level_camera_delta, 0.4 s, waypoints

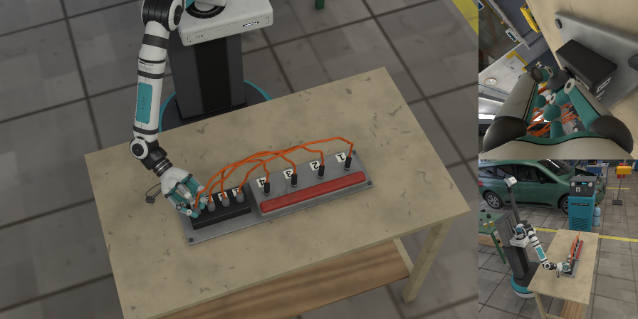R -202 1744 950, 64 40 -66, 69 8 72, 14, tips 0 -19 150, -20 7 93, -1 11 140, -13 8 143, -26 -9 108. Base. Camera 2618, -4 84 54, 100 4 0

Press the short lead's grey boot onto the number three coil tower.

R500507501502500500486t500523486i500500500m498487492r516489490l500500500 B500500500
